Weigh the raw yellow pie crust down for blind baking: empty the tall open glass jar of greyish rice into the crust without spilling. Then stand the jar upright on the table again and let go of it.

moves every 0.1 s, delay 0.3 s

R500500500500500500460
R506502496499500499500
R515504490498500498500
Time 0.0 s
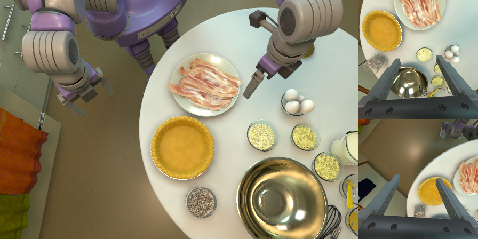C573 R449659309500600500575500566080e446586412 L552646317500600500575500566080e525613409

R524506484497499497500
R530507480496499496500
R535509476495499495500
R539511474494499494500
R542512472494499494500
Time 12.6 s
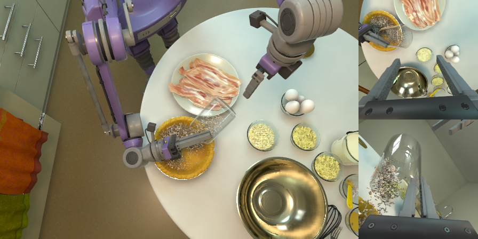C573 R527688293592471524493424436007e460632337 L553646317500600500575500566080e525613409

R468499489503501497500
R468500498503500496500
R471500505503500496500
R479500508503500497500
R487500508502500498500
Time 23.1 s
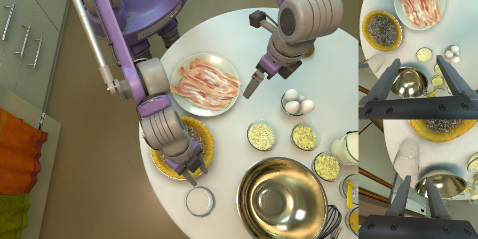C573 R517679262535587467569500572032e457595376 L552646317500600500575500566080e525613409

done
